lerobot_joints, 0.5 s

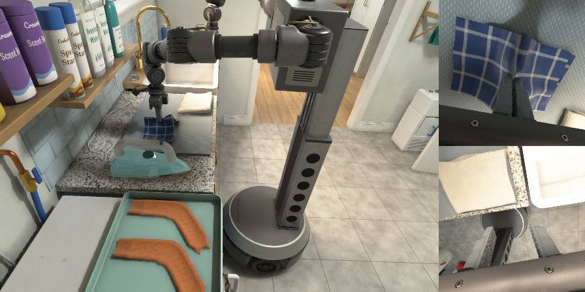R joints 119 58 -123 129 -66 11 -24, 406 -334 228, 0 17 -99, 5 -98 -17, 50. L joints 87 2 -112 61 -69 8 -24, 597 77 78, 0 0 -100, 8 -100 0, 3. Torso joints 849. Base. Camera 300 1041 681, 2 -80 -61, -100 -6 5
{"right_j1.pos": 118.6, "right_j2.pos": 58.3, "right_j3.pos": -122.7, "right_j4.pos": 128.6, "right_j5.pos": -65.7, "right_j6.pos": 10.6, "right_j7.pos": -24.4, "right_grip.pos": 46, "left_j1.pos": 86.9, "left_j2.pos": 1.5, "left_j3.pos": -112.3, "left_j4.pos": 60.9, "left_j5.pos": -68.8, "left_j6.pos": 8.0, "left_j7.pos": -24.0, "left_grip.pos": 3, "t1.pos": 849.5, "forward.pos": 0.0, "left.pos": 0.0, "turn_left.pos": 0.0}

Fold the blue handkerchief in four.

{"right_j1.pos": 118.5, "right_j2.pos": 58.5, "right_j3.pos": -122.8, "right_j4.pos": 128.6, "right_j5.pos": -65.7, "right_j6.pos": 10.5, "right_j7.pos": -24.6, "right_grip.pos": 46, "left_j1.pos": 91.5, "left_j2.pos": -2.1, "left_j3.pos": -111.2, "left_j4.pos": 60.9, "left_j5.pos": -71.0, "left_j6.pos": 11.0, "left_j7.pos": -20.9, "left_grip.pos": 0, "t1.pos": 850.1, "forward.pos": 0.0, "left.pos": 0.0, "turn_left.pos": 0.0}
